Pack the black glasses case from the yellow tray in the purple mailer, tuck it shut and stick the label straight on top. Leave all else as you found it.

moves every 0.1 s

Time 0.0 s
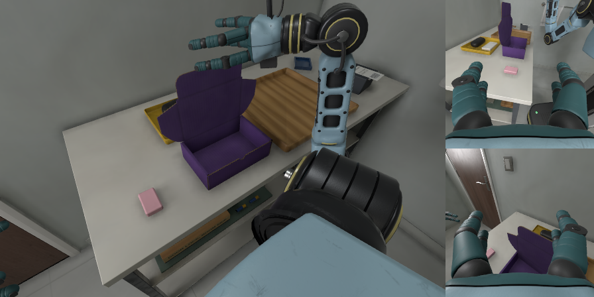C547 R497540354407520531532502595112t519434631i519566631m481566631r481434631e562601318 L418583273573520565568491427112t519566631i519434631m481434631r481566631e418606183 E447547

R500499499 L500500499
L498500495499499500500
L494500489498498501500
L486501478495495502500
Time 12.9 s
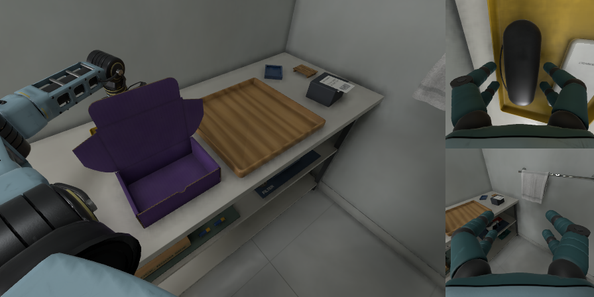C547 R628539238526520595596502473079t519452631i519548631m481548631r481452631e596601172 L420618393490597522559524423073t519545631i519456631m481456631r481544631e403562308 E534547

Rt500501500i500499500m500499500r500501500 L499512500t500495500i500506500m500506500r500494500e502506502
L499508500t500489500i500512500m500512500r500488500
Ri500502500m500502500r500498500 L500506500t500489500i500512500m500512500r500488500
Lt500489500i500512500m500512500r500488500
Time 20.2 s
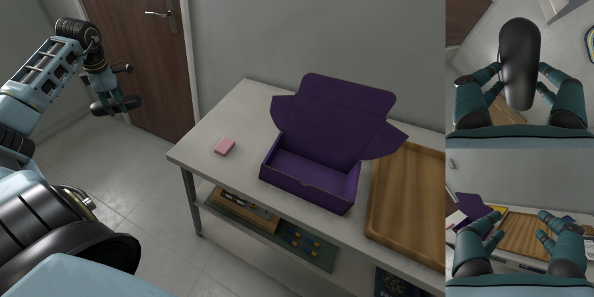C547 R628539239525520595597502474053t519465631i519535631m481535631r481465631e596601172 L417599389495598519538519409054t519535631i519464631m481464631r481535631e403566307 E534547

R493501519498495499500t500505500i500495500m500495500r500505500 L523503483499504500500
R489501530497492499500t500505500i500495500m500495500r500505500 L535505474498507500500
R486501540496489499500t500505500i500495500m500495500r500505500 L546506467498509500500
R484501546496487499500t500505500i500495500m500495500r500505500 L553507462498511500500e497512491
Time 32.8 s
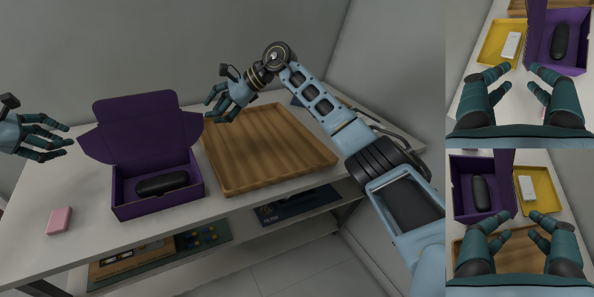C543 R495583377427568510491476597028t519478631i519522632m481522631r481478631e575572311 L405583345550568554554524420027t519522631i519479631m481478631r481521631e382569242 E484542

R484508495498500499500t500505500i500494500m500495500r500505500 L516508506497500499500t500495500i500505500m500505500r500495500
R481510494498500499500 L520510507
R480511493t500505500i500494500m500495500r500505500 L521511507m500505500
R479511492499500500500t500505500i500494500m500495500r500505500 L522510507t500495500i500505500m500505500r500495500
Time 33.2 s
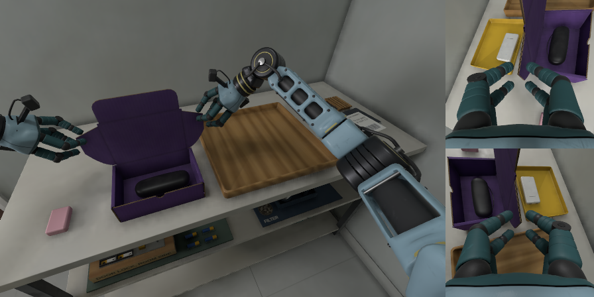C543 R490586375428569508490478597019t519482631i519517632m481518631r481482631e572572311 L410586347550569552554522419019t519518631i519483631m481482631r481517631e384570244 E484542

R480510492t500505500i500494500m500495500r500505500 L521510506t500495500i500505500m500505500r500495500
R484508493t500505500i500494500m500495500r500505500 L517508505t500495500m500505500r500495500
R488506495t500505500i500494500m500495500r500505500 L513506504t500495500i500505500m500505500r500495500
Rt500505500i500494500m500495500r500505500 L508503502500499500500t500495500i500505500m500505500r500495500
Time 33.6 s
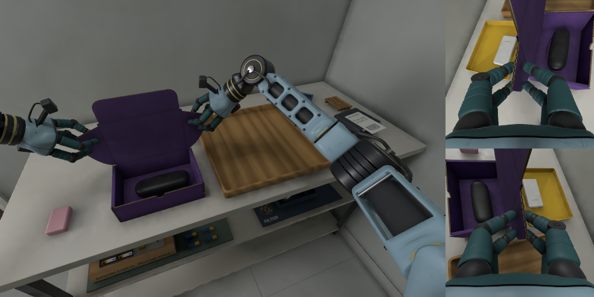C543 R484589373428569508490479597007t519488631i519511632m481513631r481487631e569574312 L416589349550569552554522419008t519512631i519487631m481488631r481512631e385572246 E484542

R497501497500501500500t500505500i500494500m500495500r500505500 L504501500500498500500t500495500i500505500m500505500r500495500
R500500496501505500500t500506500m500495500r500505500 L503500497500495500500t500495500i500505500m500505500r500495500
R501500494501509500500t500500499i500498499m500495500r500505500 L503500495501491500500t500501500i500505500m500503500r500495500
R501500492502515501500t500502499i500495498m500497499r500502499e514511494 L504500493501485501500t500498499i500502499m500503499r500498499
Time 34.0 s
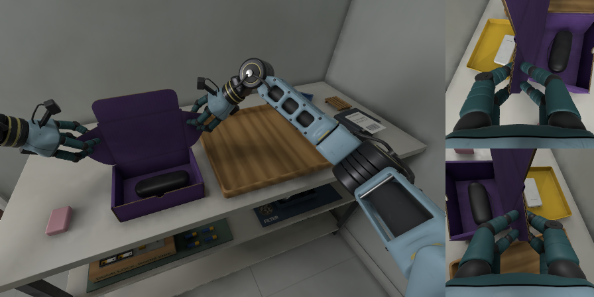C543 R483590373428569512495478597001t519492632i519508633m481509632r481492632e570575311 L417590349548569555558522422001t519508632i519491632m481490632r481508631e385572245 E484542

R501500490502519501500t500505497i500489495m500492496r500506497 L505500492502481501500t500495498i500507497m500508496r500494497
R501499489502522501500t500509496i500485493m500487493r500510494 L507500491501478501500t500491496i500511494m500513493r500490494
R501499489501523501500t500510496i500484492m500486493r500512494 L507499491501477500500t500491496i500512494m500515492r500489494
R500499489499523501500i500485493 L508499491500477499500
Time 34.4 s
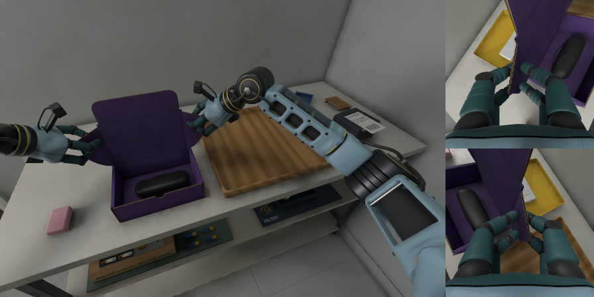C543 R483590370434568531521476595000t518492631i519507632m481508631r481493630e576578309 L419590346530568566577523440000t519507631i519492631m481491631r481506630e382572239 E484542

R500499489498523501500r500510495 L508499492499477498500
R498499489496523502500 L509498493498477496500m500514494r500491496
R498499490494522503500 L509499494497478494500
R497500490491520505500 L509499495497480491500
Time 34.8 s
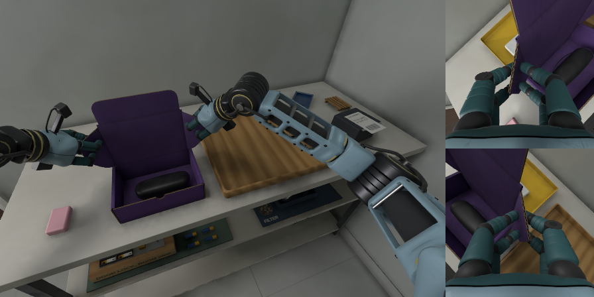C543 R483590367442569544545481587000t518492631i519506632m481508631r481494630e578579308 L421590344516569571591519462000t518507631i519492631m481491631r481506630e381572238 E484542

R496500489489518507500 L510500495496482488500
R496501489487516509500 L511501495497484484500
R495501489486514512500 L511501495497485482500
R495502489487513514500 L511502495499487481500
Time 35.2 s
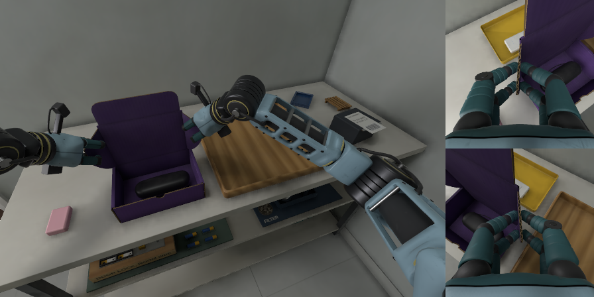C543 R482590364443569545562499579000t518492631i519506632m481508631r481493630e577581308 L423590343514569571598501479000t518507631i519493630m481492631r481506630e382573238 E484542

R495503489489513516500 L511503495501487481500
R495503489491513517500 L512503495505488481500
R495504489494512518500 L512504495507487482500
R495505489497512517500 L512505495510488484500
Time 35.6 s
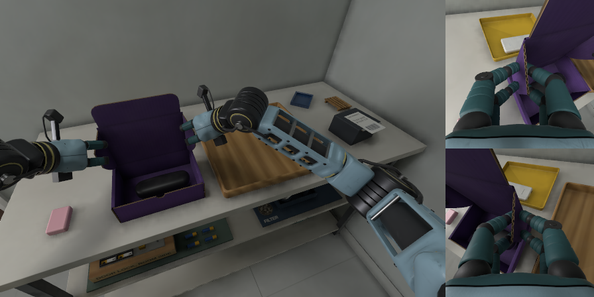C543 R480591361438562548571519568000t518491631i519506631m481507630r481492631e578585305 L427591341517562576598481494000t519508631i519493630m481493630r481507631e381575235 E484542

R495506488501511517500 L511506494511489488500
R496507488504510515500 L510507493513490492500m500511495r500488494
R498508488508508513500 L510508492515492495500
R500510487512505511500i500487494m500490496r500512495 L509510491517495499500
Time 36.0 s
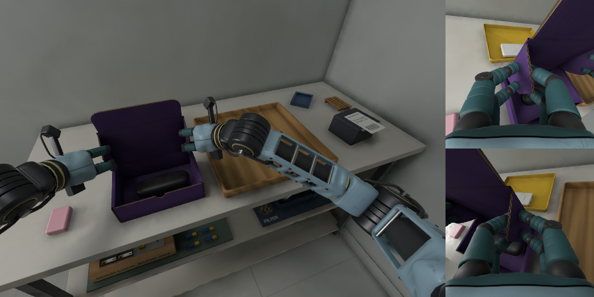C543 R479592358435550557575527561000t518491632i519505631m481506630r481492631e581592300 L429592340513551585596473501000t519508631i519494630m481493630r481508631e381579230 E484542

R501511487515502510500 L511511490518499502500e506523479
R502512487515500508500 L514510491517502504500i500509496m500510496e525554476
R492506484516496508500e487547457 L513509492516503504500e555586471
R497509487515497507500e451576421 L506511491515501504500e587603464
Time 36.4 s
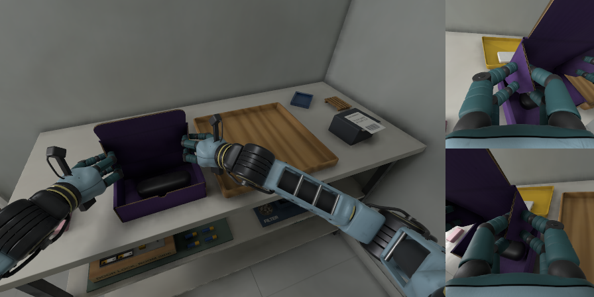C543 R479595353431531566572523565001t519493631i519511632m481507630r481491632e585601291 L433595336512531594597477495001t519506630i519488631m481492630r481509631e387594222 E484542

R502515489517498506500i500483492m500489495r500514493e437578402 L499516489517500506500i500514495m500513495e603591458
R509521491518500505500e455553411 L497521487518499508500e593562458
R508523492520500504500e482524436 L498522488519499510500e567533462
R506520492519500504500i500483493r500512494e499510458 L500521490517499510500e541514469
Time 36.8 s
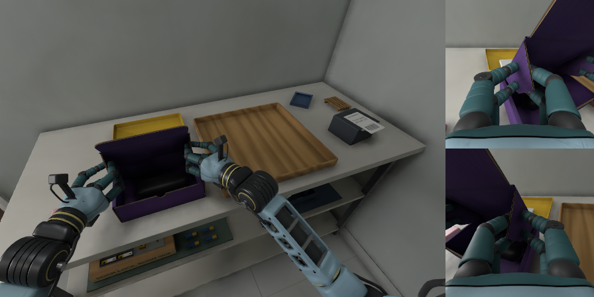C543 R481599351429512570571513569000t519492631i519508631m481508630r481492631e569621263 L433599333509512599599487492000t519508631i519492630m481492630r481508631e416618209 E484542

R503517494516500504500e504504473 L501518493514500508500i500510496m500512495e523506477
R502513495511500503500i500486494e505502483 L500514496510500505500e513502485
Re503501491 L500509498e506501492
R500504498503500500500 Le503500497
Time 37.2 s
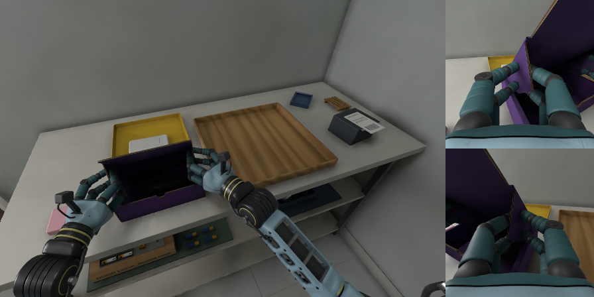C543 R482603349430501571571507570000t518492631i519508632m481508630r481492631e570622256 L433602331509501600599494491000t519508631i519492630m481492631r481508631e422619203 E484542

hold
L500503500500501500500
hold
hold
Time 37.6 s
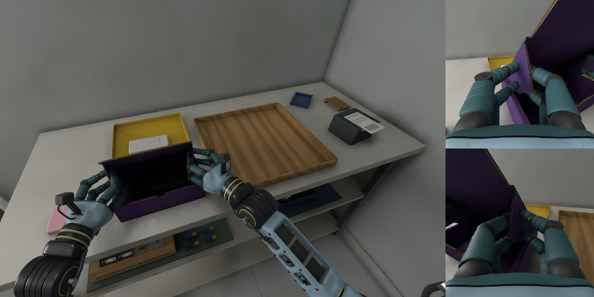C543 R482603349430500571571506570000t518492631i519508632m481508630r481492631e570622255 L433603331509500600599495491000t519508631i519492630m481492631r481508631e422619202 E484542

Li500509496m500511495r500489495
Rt500508497i500489496m500490497r500509496 Lt500496498i500504498m500505498r500495498
Rt500506497i500491497m500492497r500507497 Lt500501500i500499500m500499500r500501500
Ri500492498m500494498r500505498 Lt500503500i500498500m500498500r500502500
Rt500505498i500493498m500494498r500504498 Lt500504500i500496500m500496500r500504500
Rt500505498m500495498 Lt500512500i500488500m500488500r500512500
Rt500504498i500494497r500503498 Li500486500m500487500
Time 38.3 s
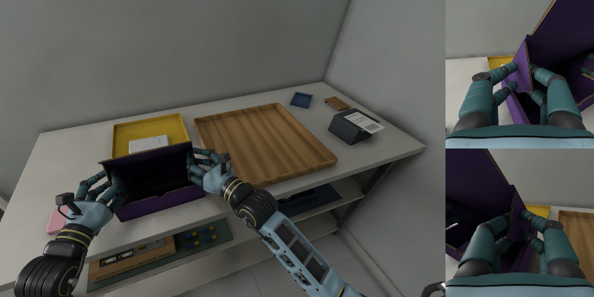C543 R482603349430500571571506570001t518491631i519508632m481508631r481492631e570622255 L433603331509501600599494491009t519513631i519488631m481487631r481512631e422619202 E484542

Rm500496498 Lt500508500i500491500m500487500
Ri500495498m500496499r500503499 Lm500494500
Rr500502499 Lm500499500
Lm500502500
